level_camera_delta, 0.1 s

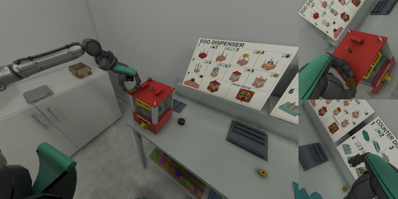R 570 224 98, -1 100 0, 16 1 99, 96, tips 15 -12 123, 24 106 124, 6 106 126, -10 41 66, -22 39 60. L -100 285 411, -3 100 0, -90 -3 -44, 22, tips 15 -28 124, 24 -64 124, 6 -67 125, -10 -41 59, -22 -41 54. Base. Head 25 34. Camera 1311, -3 65 76, 100 5 0

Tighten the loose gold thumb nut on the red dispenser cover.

R500500500500500500499t500500500i500500500m500500500r500500499l500500500 L501498500502447499501t500497501i500497501m500499500r500500507l500501505 B500500500 E499500
